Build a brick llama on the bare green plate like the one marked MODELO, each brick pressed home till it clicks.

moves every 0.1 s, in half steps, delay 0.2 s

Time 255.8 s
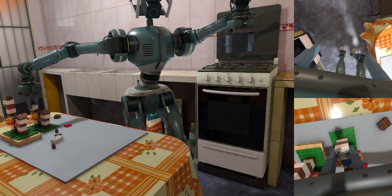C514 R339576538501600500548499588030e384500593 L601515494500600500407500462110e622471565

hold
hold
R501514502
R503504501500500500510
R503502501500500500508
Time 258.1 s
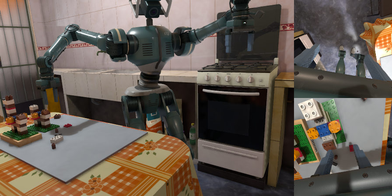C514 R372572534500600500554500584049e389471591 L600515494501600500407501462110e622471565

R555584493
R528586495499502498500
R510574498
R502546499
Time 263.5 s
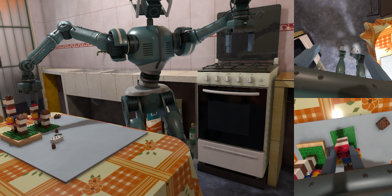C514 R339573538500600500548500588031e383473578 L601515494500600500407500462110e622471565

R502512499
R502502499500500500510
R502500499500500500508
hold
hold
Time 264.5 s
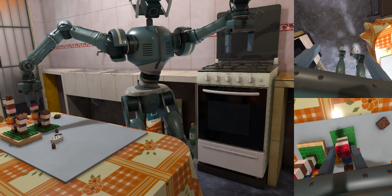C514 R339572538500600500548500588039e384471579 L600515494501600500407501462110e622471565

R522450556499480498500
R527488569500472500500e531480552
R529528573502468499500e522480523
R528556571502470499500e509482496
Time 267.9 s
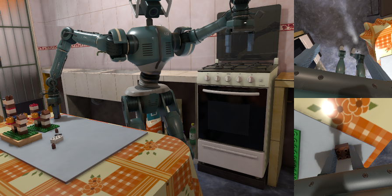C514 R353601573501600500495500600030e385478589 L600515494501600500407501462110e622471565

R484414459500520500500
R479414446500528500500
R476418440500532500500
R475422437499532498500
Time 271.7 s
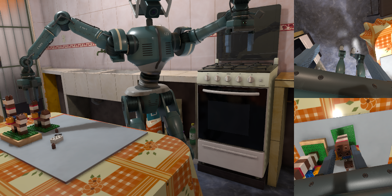C514 R341564537500600499550501586043e388459567 L600515494501600500407501462110e622471565

R569514440499534498500e516472442
R571530440500536500500
R570540442500534500500
R566546444499534498500
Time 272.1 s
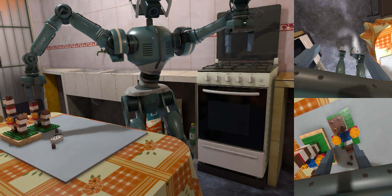C514 R354566526500600500569501572049e391452556 L600515494501600500407501462110e622471565

R565550446499536498500
R565552446500536500500
R565554446500534500500
R562558445499534498500
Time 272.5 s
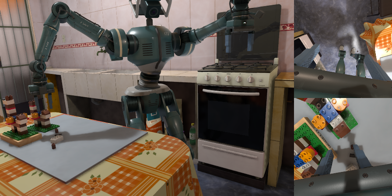C514 R367574516500600500584500555049e392454545 L600515494501600500407501462110e622471565

R560560450499534498500
R555558455500532500500
R542552466500522500500
R526544479500514500500
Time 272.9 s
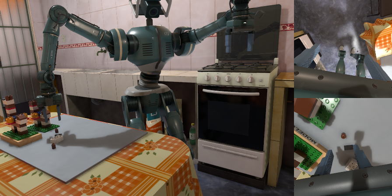C514 R381588504500600501595500530049e395462523 L600515494501600500407501462110e622471565

R512526491
hold
hold
hold
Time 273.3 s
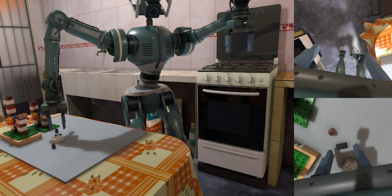C514 R385594501500600501597500523049e396467518 L600515494501600500407501462110e622471565

hold
R497518499
R496536500
R496542500
R498536501
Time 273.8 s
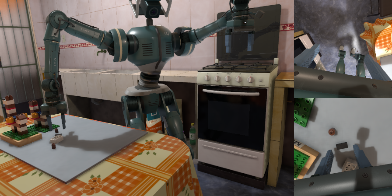C514 R384597501500600501597500524049e395471517 L600515494500600500407501462110e622471565

R501520502498500501500
R500506500
hold
hold
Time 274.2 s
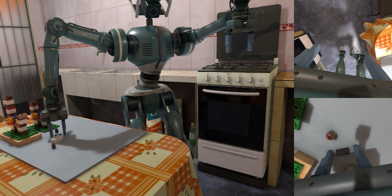C514 R384603501500600500597500524049e394475516 L600515494500600500407501462110e622471565

R500502500500500500460
R500502500500500500460
R496502500500500500460
R496502500500500500466
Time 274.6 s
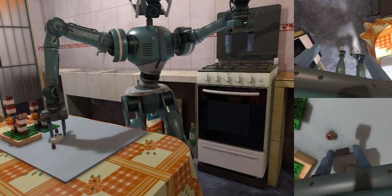C514 R384603501500600500597500524039e394475516 L600515494500600500407501462110e622471565

hold
R500502500
hold
hold
R502476499500502500500
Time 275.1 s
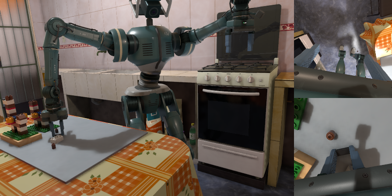C514 R384603501500600500597500524031e394475516 L600515494500600500407501462110e622471565

R503452497500506500500
R506450487500516500500
R511464478500526500500
R514478475500532500500
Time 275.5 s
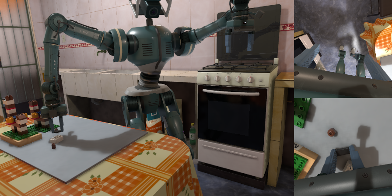C514 R384595500500600500598500518031e396468518 L600515494500600500407501462110e622471565

R514488475500534500500
R513490473500534500500
R512490471500534500500
R513490473500534500500
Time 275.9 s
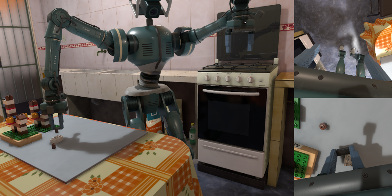C514 R387592494500600500600500494031e401465514 L600515494501600500407501462110e622471565

R514494475500534500500
R512502476500530500500
R510512481500524500500
R506522487500514500500
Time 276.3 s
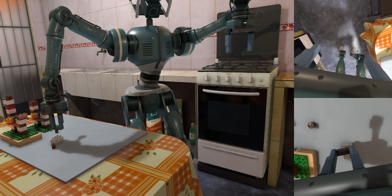C514 R390590489499600500595501470031e405465509 L600515494501600500407501462110e622471565

R502528495500508500500
R499520498
R500508500
hold
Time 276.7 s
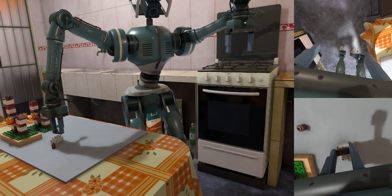C514 R391595487499600501593501462031e405469506 L600515494501600500407501462110e622471565

hold
R502502499
R502506499
R500510500
R500512500
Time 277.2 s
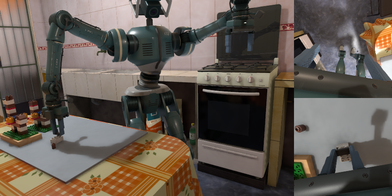C514 R391596487499600500593501463031e406470506 L600515494500600500407501462110e622471565

R500516500
R500520500
R500518500
hold
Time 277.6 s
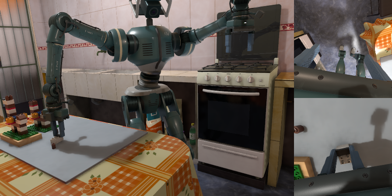C514 R391598487499600500593501463031e405472505 L601515494500600500407500462110e622471565

hold
R500510500
R500502500500500500510
R500500500500500500508
hold
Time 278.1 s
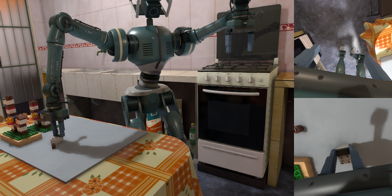C514 R391598487499600500593501463031e405471506 L600515494500600500407501462110e622471565

hold
R500500500
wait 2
R498476494
R495458487500500500511
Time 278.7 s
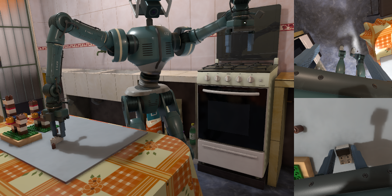C514 R391598487499600500593501463039e405471506 L600515494500600500407501462110e622471565

R492474475
R488502470
R489512478
R494506491499498498500
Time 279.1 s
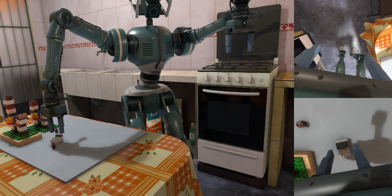C514 R390593483499600500593501463050e406469506 L601515494500600500407501462110e622471565

R500500500
R501500502500500500500
hold
hold
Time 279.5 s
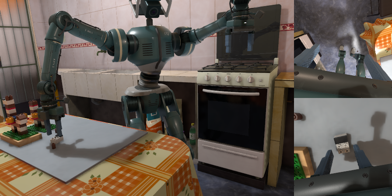C514 R389594481500600500593500464050e405470506 L600515494500600500407501462110e622471565

hold
R502514499
R502528499
R500534500
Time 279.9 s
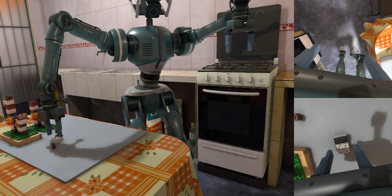C514 R389594481500600500593500463050e405471505 L600515494500600500407501462110e622471565

R497530499
R500518500
hold
hold
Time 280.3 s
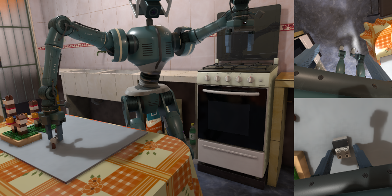C514 R389600481500600500593500463050e404475504 L600515494500600500407501462110e622471565

R500500500500500500460
R500500500500500500460
R500500500500500500460
R500500500500500500461
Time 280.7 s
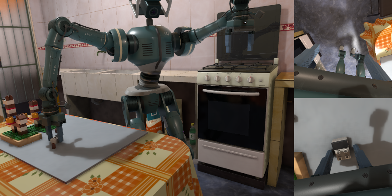C514 R389601481500600500593500463044e404476504 L600515494500600500407501462110e622471565

hold
hold
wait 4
R495470504500496500500e507474506
R489440511500490500500
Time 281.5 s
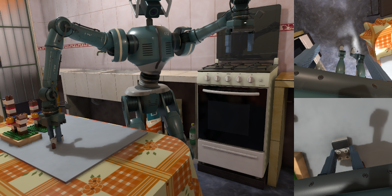C514 R389601481500600500593500463030e404476504 L600515494500600500407501462110e622471565

R479424523500480500500
R468422539500470500500
R461426543500464500500
R460434546502462499500
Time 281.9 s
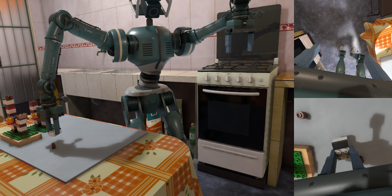C514 R386589485500600500596500473030e404464512 L600515494500600500407501462110e622471565

R460442546502460499500
R460444546500460500500
R458446547500462500500
R457450549500462500500
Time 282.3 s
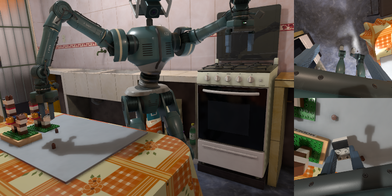C514 R377575495501600500600499502030e400454526 L600515494500600501407501462110e622471565

R456454552500462500500
R456458552500462500500
R454464553501462502500
R452468553503462501500e493492552
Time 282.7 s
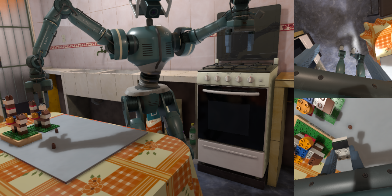C514 R368564505501600499596499529030e397449541 L600515494500600500407501462110e622471565

R451472556502462499500e490498551
R449476557500460500500
R448482559500460500500
R448488559500462500500
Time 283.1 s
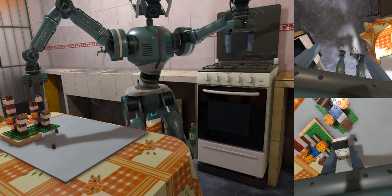C514 R360559515501600500585499552030e396448550 L600515494500600500407501462110e622471565

R446492560500462500500
R446498560500462500500
R451508556500466500500
R458518547501472502500
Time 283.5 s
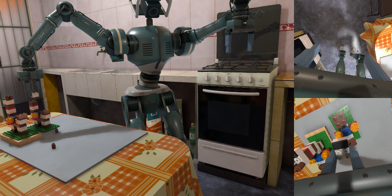C514 R347556529502600499564499577030e392452565 L600515494500600500407501462110e622471565

R473528530501482502500
R485530517500490500500
R494520507
hold
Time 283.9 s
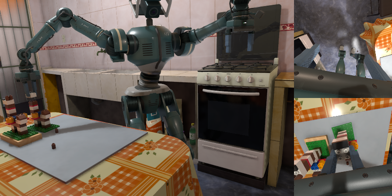C514 R340560538502600499550500587030e388459569 L600515494500600500407501462110e622471565

hold
hold
R500506500501500502500
R502510499
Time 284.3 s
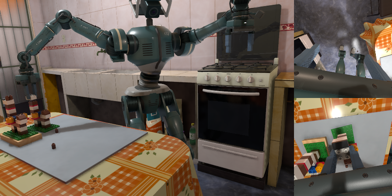C514 R339562538502600499549500587030e388459569 L600515494500600500407501462110e622471565

R502512499
R500510500
R500514500498500501500
R500516500
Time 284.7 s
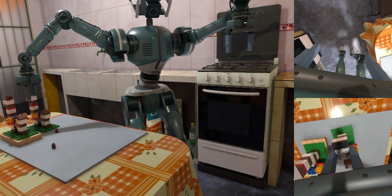C514 R339564538501600500549500587030e387460568 L600515494500600500407501462110e622471565

R502522499
R502524499
R502524499
hold
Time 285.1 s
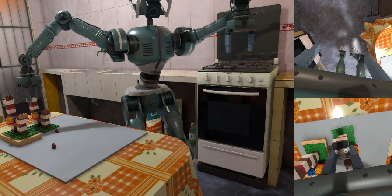C514 R339565538500600499549501587030e387461568 L601515494500600500407500462110e622471565

hold
R502514499
R502504499500500500510
R502502499502500499508
R499498498500500500500
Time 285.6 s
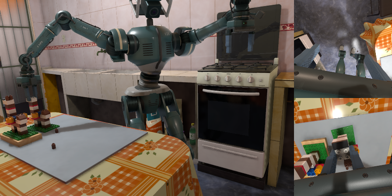C514 R339565538501600499549501587035e387460568 L600515494500600500407501462110e622471565

hold
hold
hold
R502470499
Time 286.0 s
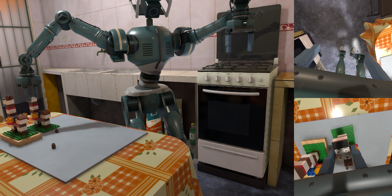C514 R339565538501600499549500587038e387460568 L600515494500600500407501462110e622471565

R507444491500500500495
R527446466
R546472437500502500500
R557506421502504499500
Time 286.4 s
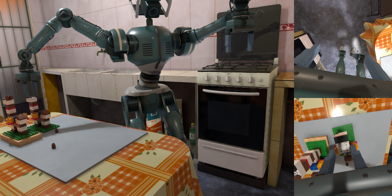C514 R342556535500600499549501587033e390455568 L600515494500600500407501462110e622471565

R560534418
R561546416500504500500
R561548416
R561546416499504498500
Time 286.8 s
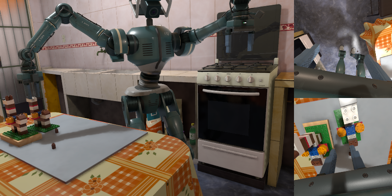C514 R354561518500600500551500586033e391453557 L600515494501600500407501462110e622471565

R563546415e498520425
R561546416498504501500
R562546417
R562546417500504500500
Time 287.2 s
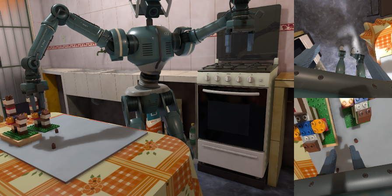C514 R367571500501600500553500585033e391457541 L600515494501600500407501462110e622471565

R560546418500504500500
R560546418
R560544418497504499500
R560544418
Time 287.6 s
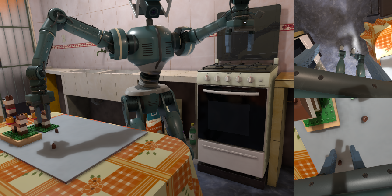C514 R381581483500600501555499583033e391466526 L600515494501600500407501462110e622471565

R557548421500504500500
R544548442
R528542463e503548475
R514524481497500499500
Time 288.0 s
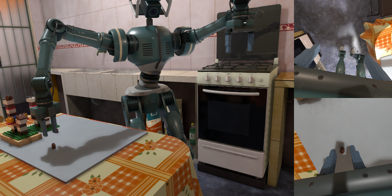C514 R392591467500600501558499582033e391480517 L600515494501600500407501462110e622471565

hold
hold
hold
R500514500
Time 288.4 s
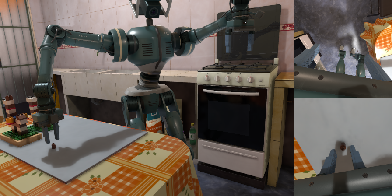C514 R394594465500600500558499582033e392484515 L600515494500600500407501462110e622471565

R498528501
R498534501
R500528500
R500518500
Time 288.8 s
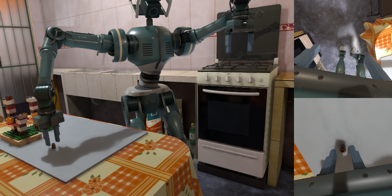C514 R394599465501600500558499582033e392487515 L600515494501600500407501462110e622471565

hold
hold
R500498500500500500467
hold
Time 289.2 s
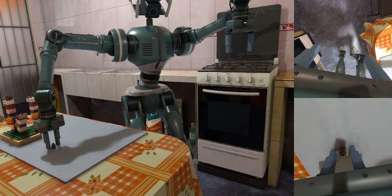C514 R394601465501600500558499582033e392489514 L600515494500600500407501462110e622471565

hold
hold
hold
hold
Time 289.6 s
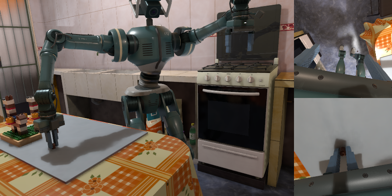C514 R394601465501600500558499582015e392489514 L600515494500600500407501462110e622471565

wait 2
R499474503
R495446509
R483430522500498500500e504428520
R471430540
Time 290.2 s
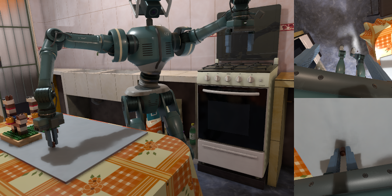C514 R393595466501600500558500582014e391485516 L600515494501600500407501462110e622471565

R457436554500498500500
R448448570500498500500
R442458577
R440460577501496502500
